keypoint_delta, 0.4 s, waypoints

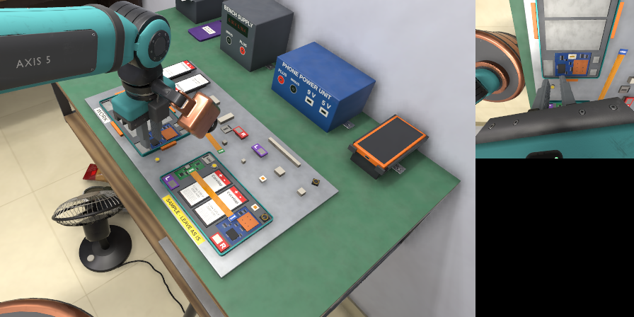R -133 512 489, -1 100 0, 62 0 79, 20. Camera 561, 6 75 66, 100 -8 0

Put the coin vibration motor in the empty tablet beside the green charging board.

R513508475502500498500500500
